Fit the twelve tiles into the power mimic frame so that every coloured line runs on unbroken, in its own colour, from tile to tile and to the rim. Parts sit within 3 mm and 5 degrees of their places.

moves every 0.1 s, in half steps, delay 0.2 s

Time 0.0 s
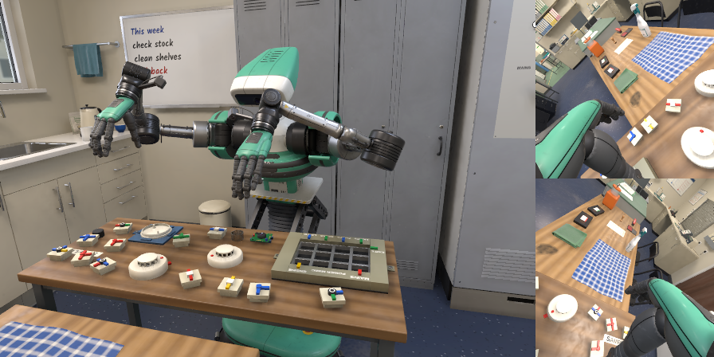C517 R399544479500600500458500409096t515488623i521606624m504606625r487607622l472604602e385542568 L487566454500600501542499591096t515512623i521394624m504394625r487393622l472396602e576551478

hold
R501490502 L501490502e493508499
R502472504498500501500e504478504 L502474504498500501500e485512501
R503456505e508460507 L502458504e478506505
R503450505e510452506 L502450504e472500507
R501452502e511452504 L501454502e471496510
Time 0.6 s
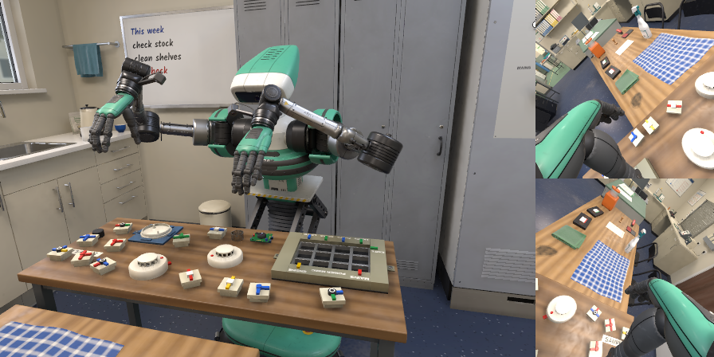C517 R399540479499600499458499409096t515488623i521606624m504606625r487607622l472604602e385540569 L487562454500600500542500591096t515512623i521394624m504394625r487393622l472396602e574552478

R498466496e510456506 L499466498e477496512
R497484495502500499500e505468506 L498484496502500499500e480506513
R498500496 L498500496e481518507
Le487516502
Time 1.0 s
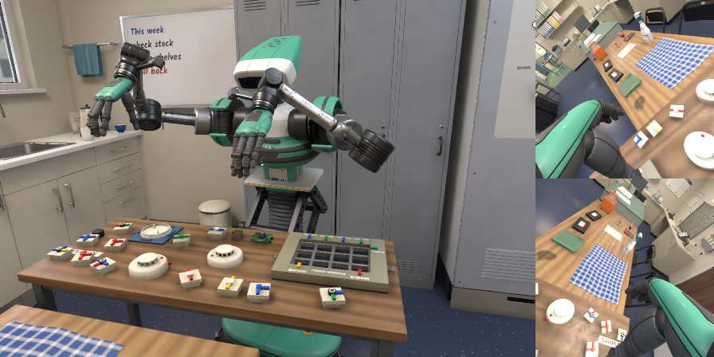C517 R400530479499600499458499409096t515488623i521606624m504606625r487607622l472604602e388530570 L487553454500600500542500591096t515512623i521394624m504394625r487393622l472396602e569551480

R499502498
hold
hold
E505505
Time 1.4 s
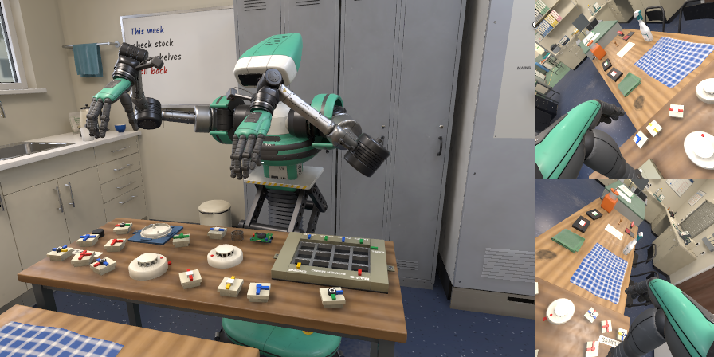C517 R399531479500600500458500409096t515488623i521606624m504606625r487607622l472604602e388529570 L487554453500600501542499591096t515512623i521394624m504394625r487393622l472396602e566554481

E522523
E544544
E556556
E546546
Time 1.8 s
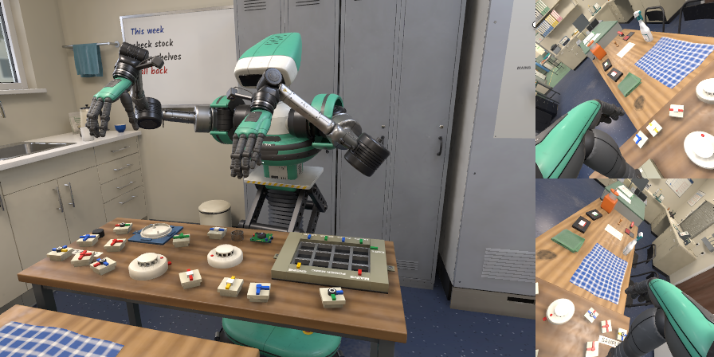C517 R399531479500600500458500409096t515488623i521606624m504606625r487607622l472604602e388528570 L487553454500600501542499591096t515512623i521394624m504394625r487393622l472396602e566554481

hold
hold
hold
hold
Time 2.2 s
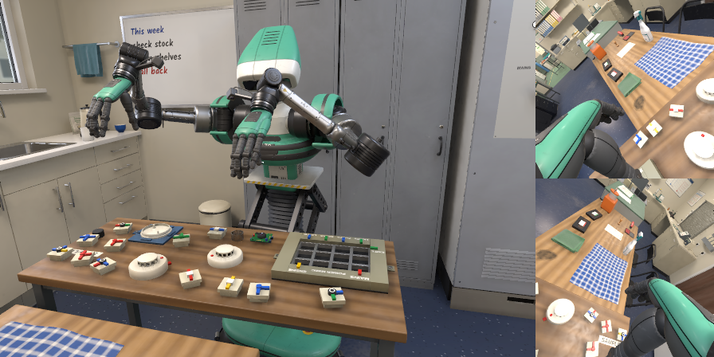C517 R399531479500600500458500409096t515488623i521606624m504606625r487607622l472604602e388528570 L487553454500600501542499591096t515512623i521394624m504394625r487393622l472396602e566554481

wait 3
B499499505
B498496518
B497492534
B496489549
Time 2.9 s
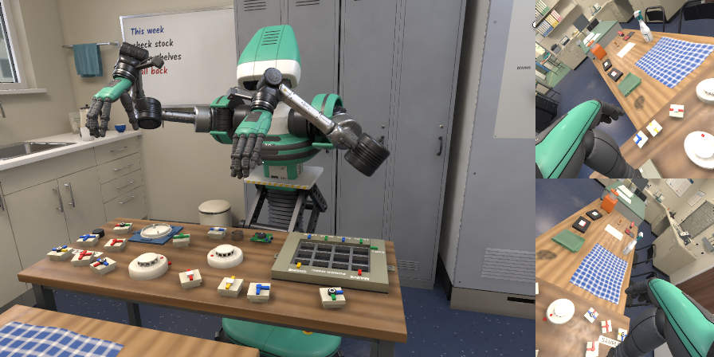C517 R400531479500600500458500409096t515488623i521606624m504606625r487607622l472604602e388528570 L487553454500600501541499591096t515512623i521394624m504394625r487393622l472396602e567554482

B495487560
B495485567
B495484570
B494484569
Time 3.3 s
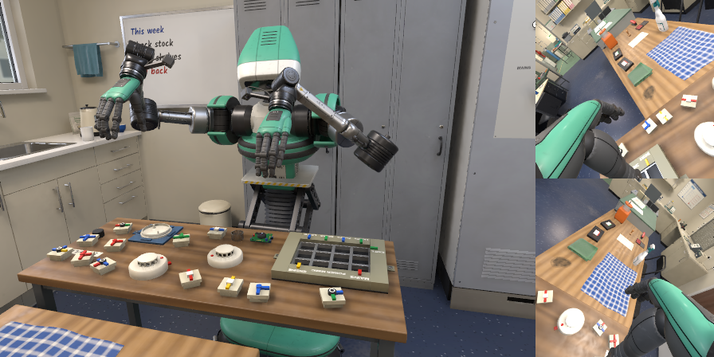C517 R412531468500600500471500404096t515488623i521606624m504606625r487607622l472604602e388528557 L502553455500600501529499596096t515512623i521394624m504394625r487393622l472396602e577554493

B495486564
B496488555
B496490542
B497494527
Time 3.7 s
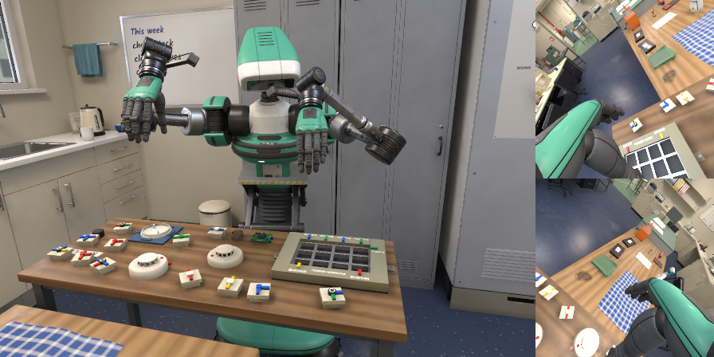C517 R433531455500600500491500400096t515488623i521606624m504606625r487607622l472604602e392528537 L524553461500600501509499600096t515512623i521394624m504394625r487393622l472396602e590554514

B499498512
hold
hold
hold
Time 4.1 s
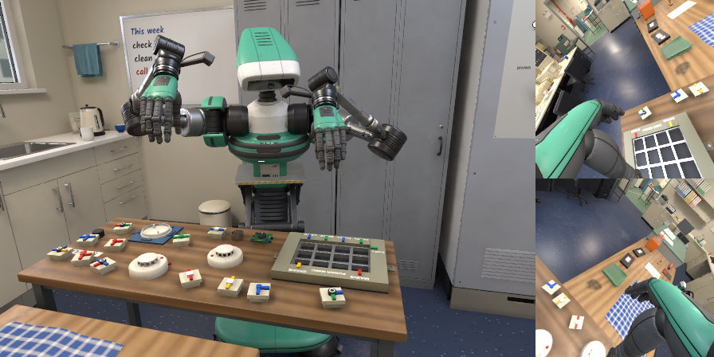C517 R443531451500600500500500400096t515488623i521606624m504606625r487607622l472604602e395528529 L533553465500600501500499600096t515512623i521394624m504394625r487393622l472396602e594554523

hold
hold
E492499
E468495
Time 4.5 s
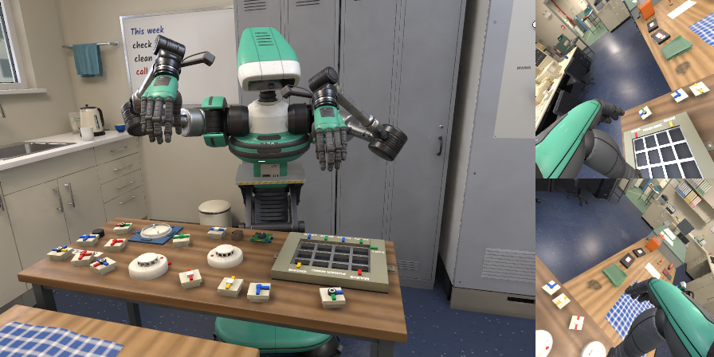C517 R443531451500600500500500400096t515488623i521606624m504606625r487607622l472604602e395528529 L534553465500600501500499600096t515512623i521394624m504394625r487393622l472396602e594554523

E437490
E413485
E407484
E424487
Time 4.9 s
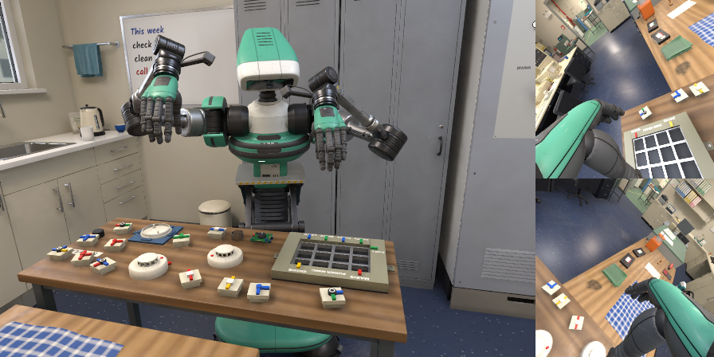C517 R443531451500600500500500400096t515488623i521606624m504606625r487607622l472604602e395528529 L533553465500600501500499600096t515512623i521394624m504394625r487393622l472396602e594554523

hold
hold
hold
hold
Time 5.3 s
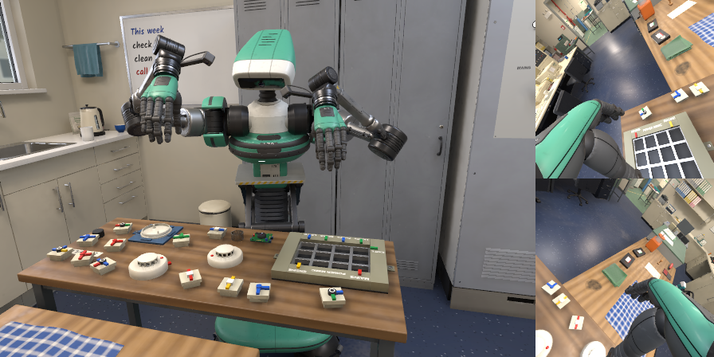C517 R443531451500600500500500400096t515488623i521606624m504606625r487607622l472604602e395528529 L533553465500600501500499600096t515512623i521394624m504394625r487393622l472396602e594554523

hold
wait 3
Ri498500500m500487500r500495501
Ri496500500m500461491r500472499l501485506
Ri495500500m501444468r501440477l505454502
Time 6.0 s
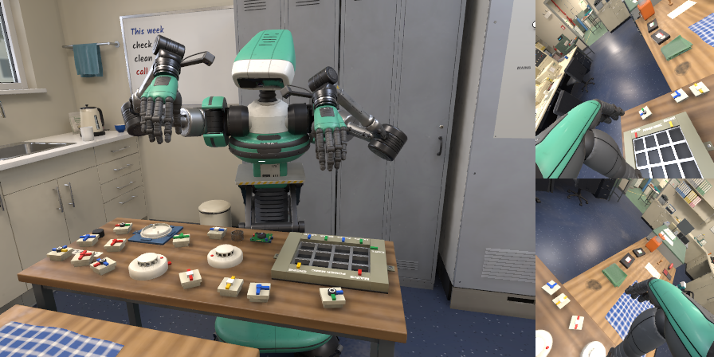C517 R443531451500600500500500400096t515488623i521606624m504606625r487607622l472604602e395528529 L533553465500600501500499600096t515512623i521394624m504394625r487393622l472396602e594554523

Rm502454454r502442452l507437477
Ri498500500m502477460r505467448l506453454
Rm501494479r503492468l504482458
Rr500499492l500499479
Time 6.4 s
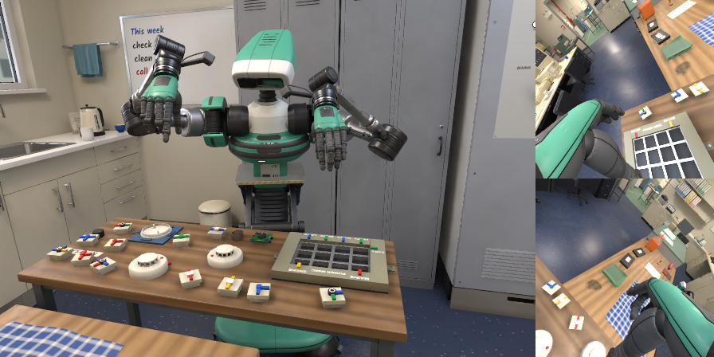C517 R443531451500600500500500400074t515488623i516604624m505550596r488548599l474557603e395528529 L533553465500600501500499600096t515512623i521394624m504394625r487393622l472396602e594554523

Rr500500498l501500496
Rt500504501i500496501r499500498l501500497 L505500503
Rt500510501i500490501 L518502512498500501500e528492517
Rt500511501i500489501r500500498l500501498 L537506523e549488534
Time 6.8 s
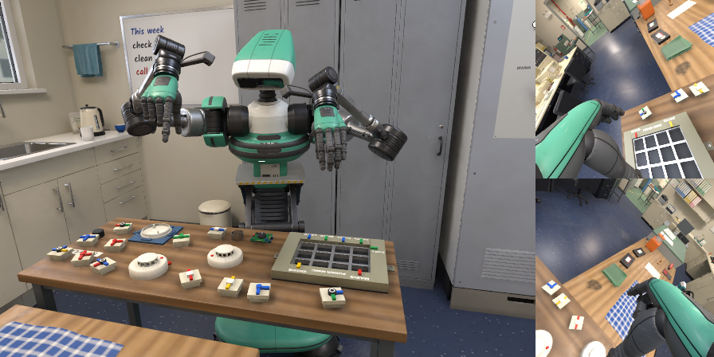C517 R443531451500600500500500400072t515488623i516605624m506544575r491539569l478539562e395528529 L533553465500600501500499600096t515512623i521394624m504394625r487393622l472396602e594554523

Rt500512500i500487497 L562510537496500499500e566498556
Rt500511495i500487489 L580514548494500500500e575506577
Rt500512488i501486483 L590516554e581502596
Rt501511483i501490486 L592518555498500501500
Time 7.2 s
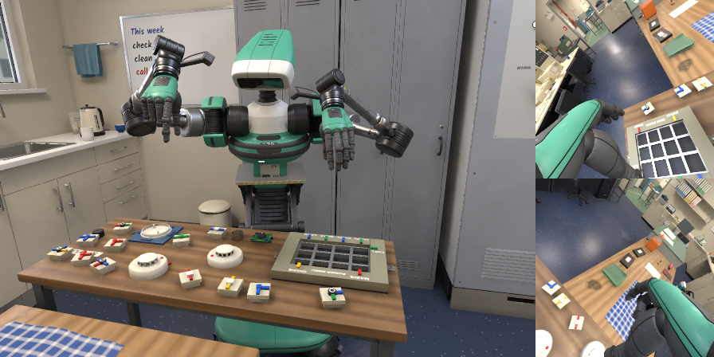C517 R443531451500600500500500400053t515500624i516592625m506544575r490540566l479539560e395528529 L541555469500600499500501600096t515512623i521394624m504394625r487393622l472396602e603553530

Rt501509487i501490493 L594516555
Rt501510493i500495499 L592518553
Rt500509498i500495500 L585514551
Rt500503499i501495499m500500499 L580514548501500498500e525380657
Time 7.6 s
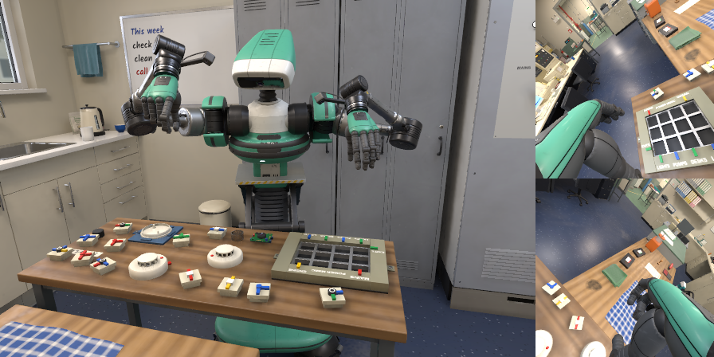C517 R443531451500600500500500400030t517515609i517575608m506544575r490540566l479539560e395528529 L561559481500600496500504600096t515512623i521394624m504394625r487393622l472396602e620551554

Rt499498500i500498500 L582514550e496376657
Rt500501500 L591514551502500499500
L592514553504500501500
Ri500499500 L586514549506498500500
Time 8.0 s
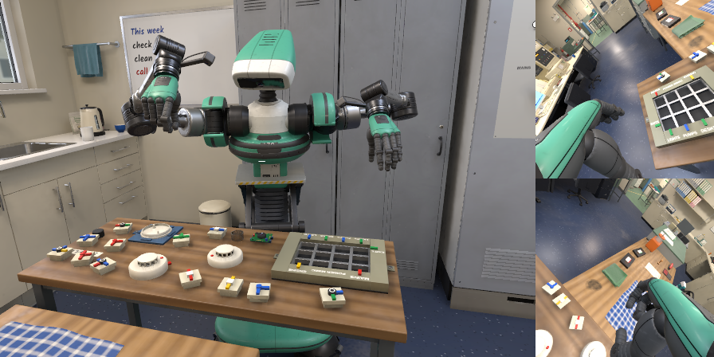C517 R443531451500600500500500400021t516521607i517569607m506544574r490540566l479539560e395529529 L578563492500600497500503600096t515512623i521394624m504394625r487393622l472396602e626528587

Rt501505498i501494498m500500499r500501498l500500499 L568510537
Rt500501500i500500499m500500501r500501500l501500500 L546508524504500499500
Ri500502500m500500501l501500500 L522504512
Rr500500501
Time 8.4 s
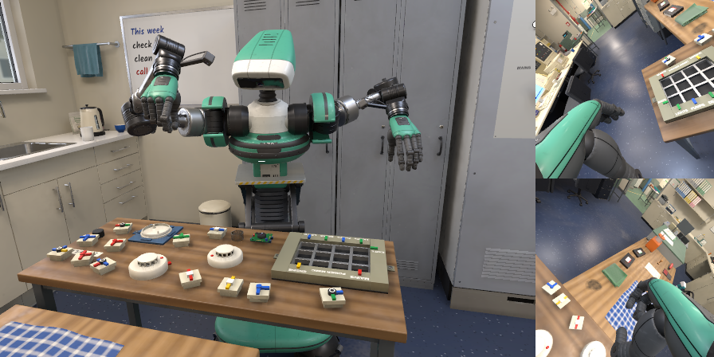C517 R443531451500600500500500400017t517524607i517568608m506544574r490540566l479539560e395528529 L596565502500600500499500600096t515512623i521394624m504394625r487393622l472396602e619517608

hold
hold
hold
R504500501501500496500
R511502501502500491500
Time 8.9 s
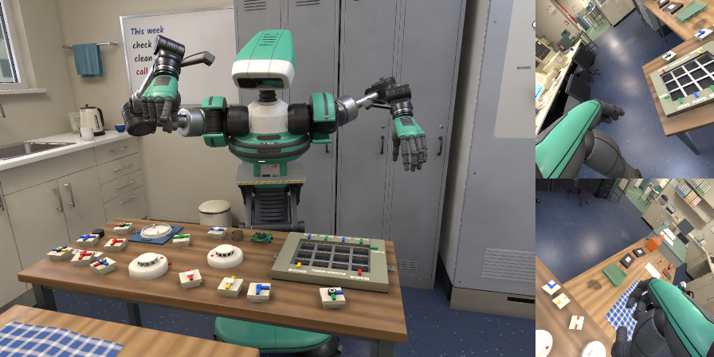C517 R443531451500600500500500400018t516524607i517570607m506544574r490541566l479539560e395528529 L599566503500600501500499600096t515512623i521394624m504394625r487393622l472396602e618517610

R519506501502500485500e497500503
R528508503504502476500e493500506
R534506503505504467500e491508507
R541506505507504459500e490512507
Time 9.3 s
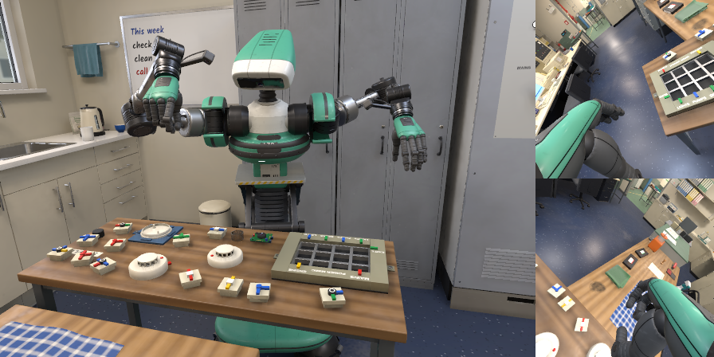C517 R446531451506600501500501400018t516524607i517570608m506544574r490541566l479539560e394529529 L599566503500600501500499600096t515512623i521394624m504394625r487393622l472396602e618517610

R548502507509506452500e488506510
R553494512514508444500e487504512
R556488515520510436500e483510515
R556478515526514428500e483514515
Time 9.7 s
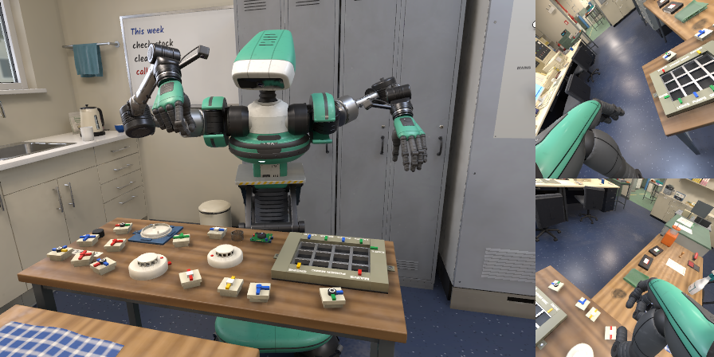C517 R456532452535594505498507400018t516524607i517570608m506544574r490541566l479539560e392530531 L599566503500600501500499600096t515512623i521394624m504394625r487393622l472396602e618517610

R554466514532516422500e487514512
R545452512539518416500e485512514
R534442509548522412500e481512520
R519434503557524407500e479514522
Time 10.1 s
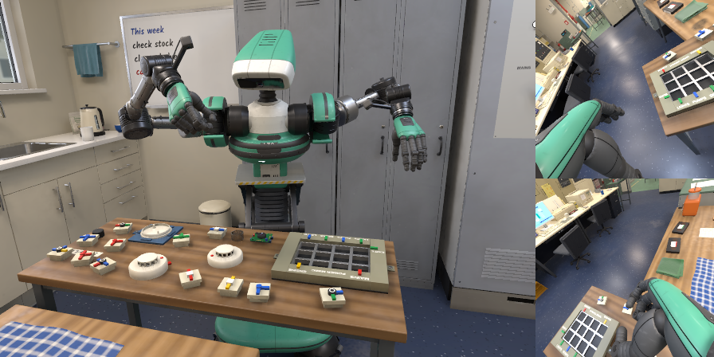C517 R470527456577563514496527404018t516524607i517570608m506544574r490541566l479539560e389533534 L599566503500600501500499600096t515512623i521394624m504394625r487393622l472396602e618517610

R500424492564526403500e481514522
R477422477572526399500e482514524
R455428465577526397500e480514526
R433440452584526393500e480514526
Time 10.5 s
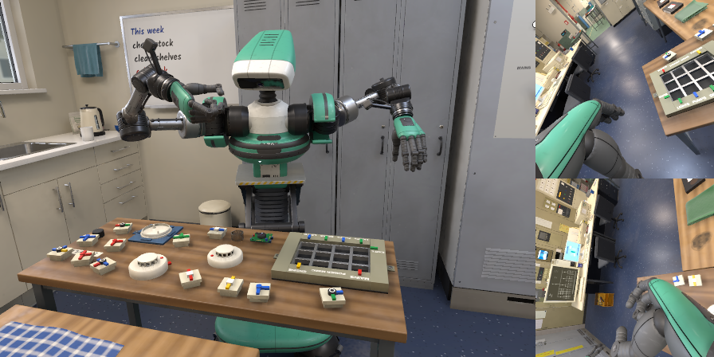C517 R476510456599494510511562422018t516524607i517570608m506544574r490541566l479539560e385535538 L599566503500600501500499600096t515512623i521394624m504394625r487393622l472396602e618517610

R411460440590524392500e481514528
R390480433592524389500e480512533
R377510431593524387500e483512528
R371542432593524387500e483512530
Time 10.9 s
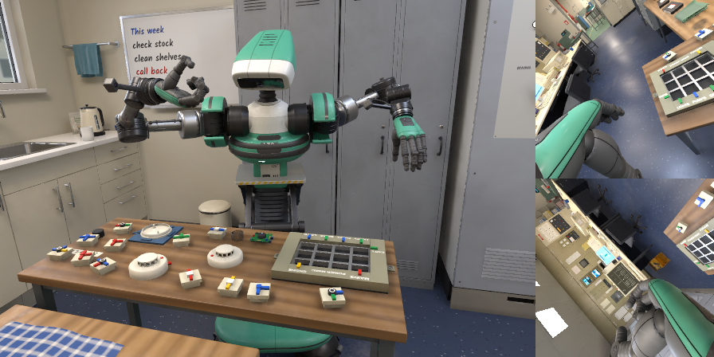C517 R461495445566432467556573461018t516524607i517570608m506544574r490541566l479539560e381538544 L599566503500600501500499600096t515512623i521394624m504394625r487393622l472396602e618517610

R369568439591524385500e484512531
R374594452589526386500
R383618468585528387500
R392628486580532393500
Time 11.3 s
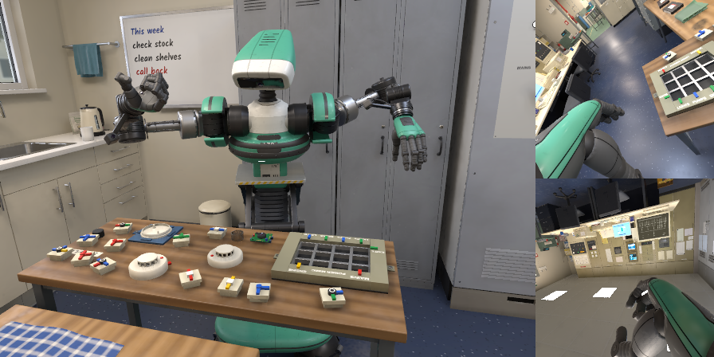C517 R431502428498448414596524483018t517524607i517570608m506544574r490541566l479539560e378540550 L599566503500600501500499600096t515512623i521394624m504394625r487393622l472396602e618517610

R403634502576534400500
R411632516570538410500
R421626528564538424500
R430614538559536438500
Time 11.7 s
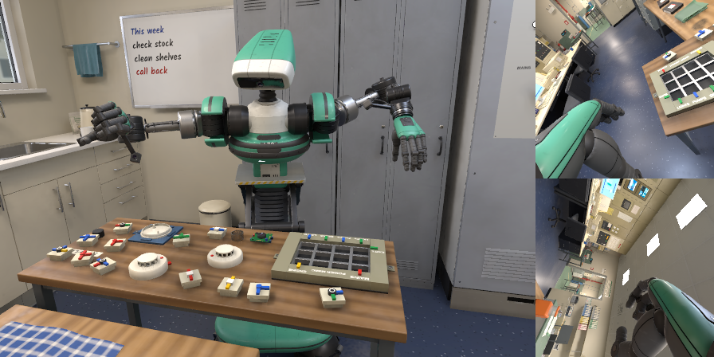C517 R406532424464523410583464457018t516524607i517570608m506544574r490541566l479539560e375541556 L599566503500600501500499600096t515512623i521394624m504394625r487393622l472396602e618517610

R440600546556532449500
R452588551552528454500
R464576556547524460500
R474564555544520465500
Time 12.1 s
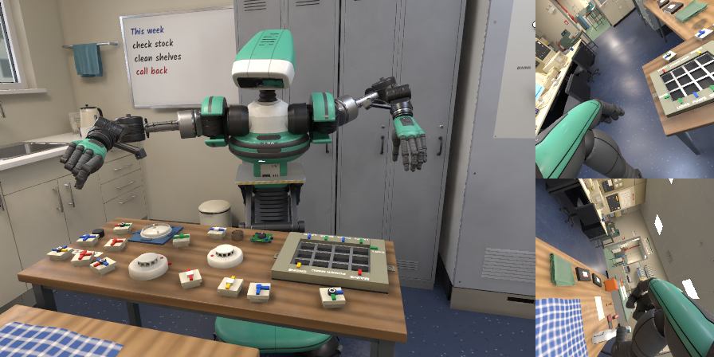C517 R390560433468576443546460421018t517524607i517570608m506544574r490541566l479539560e373541561 L599566503500600501500499600096t515512623i521394624m504394625r487393622l472396602e618517610

R482552553539516470500
R485542550534512474500
R488534545529510477500
R492526538524506483500
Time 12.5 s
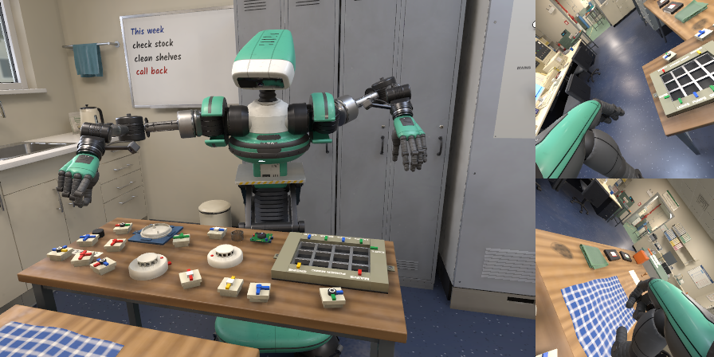C517 R385575446485596475524479405018t516524607i517570608m506544574r490541566l479539560e372541564 L599566503500600501500499600096t515512623i521394624m504394625r487393622l472396602e618517610

R494518529519504486500
R495510520512504490500
R499504511507502494500
hold
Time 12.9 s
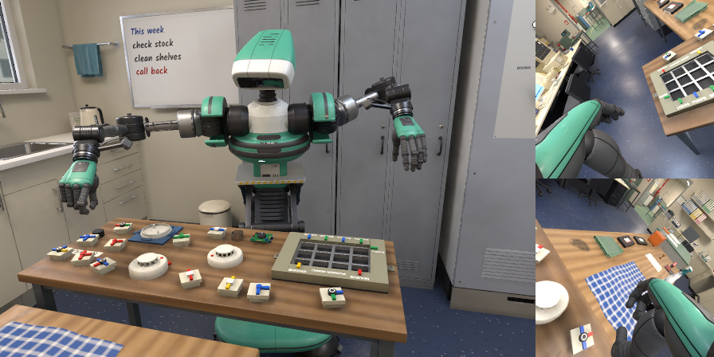C517 R383581454497600492517493402018t516524607i517570608m506544574r490541566l479539560e372541566 L599566503500600501500499600096t515512623i521394624m504394625r487393622l472396602e618517610

hold
hold
R500510500
R500524500
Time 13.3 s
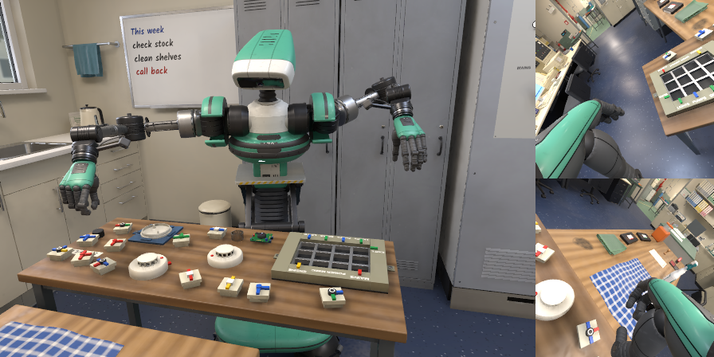C517 R383582456501600497516497401018t516524607i517570608m506544574r490541566l479539560e372541566 L599566503500600501500499600096t515512623i521394624m504394625r487393622l472396602e618517610

R500544500
R500558500
R500568500
R498570501
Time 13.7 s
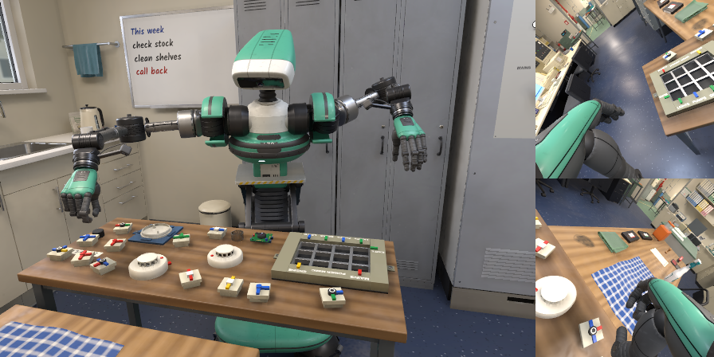C517 R383589456501600497516497401018t516524607i517570608m506544574r490541566l479539560e372542566 L599566503500600501500499600096t515512623i521394624m504394625r487393622l472396602e618517610

R498570501
R500564500
R502548499
R500532500
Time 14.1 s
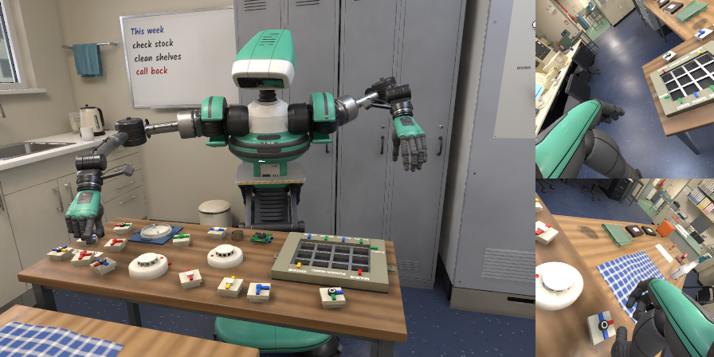C517 R383604456501600497516497401018t516524607i517570608m506544574r490541566l479539560e372544565 L599566503500600501500499600096t515512623i521394624m504394625r487393622l472396602e618517610

R500516500
hold
hold
hold
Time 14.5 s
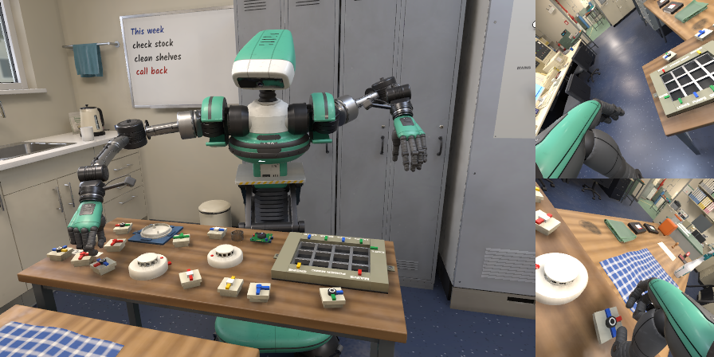C517 R383610456501600497516497401018t516524607i517570608m506544574r490541566l479539560e373546564 L599566503500600501500499600096t515512623i521394624m504394625r487393622l472396602e618517610

hold
R500506500
R502514501
R504526501
R504532501501502502500
R504532499
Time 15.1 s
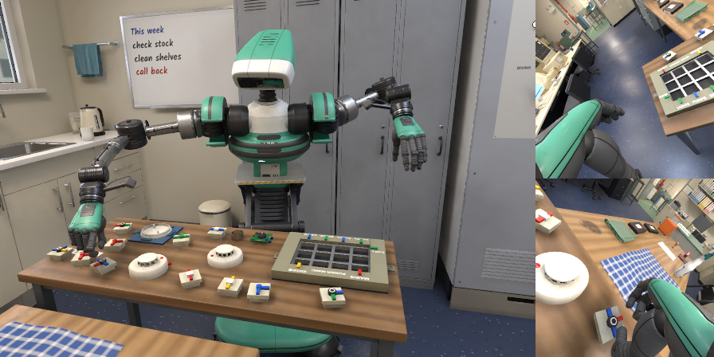C517 R383612456501600496516496401018t516524607i517570608m506544574r490541566l479539560e373546564 L599566503500600501500499600096t515512623i521394624m504394625r487393622l472396602e618517610

R502526499
R500520500
R500512500
hold
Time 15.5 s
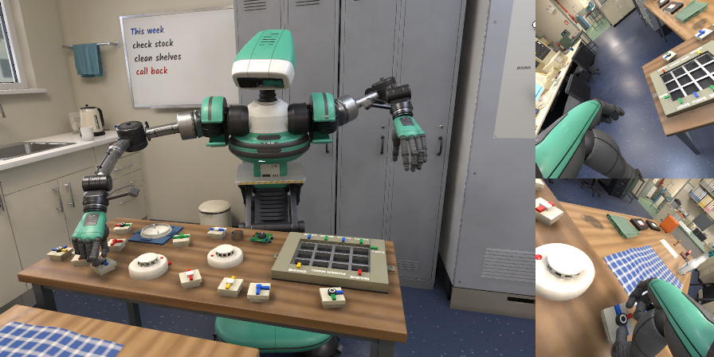C517 R384618456500600497515497401018t516524607i517570608m506544574r490541566l479539560e373548563 L599566503500600501500499600096t515512623i521394624m504394625r487393622l472396602e618517610

hold
Rt501505500i500495500
hold
Ri500495500
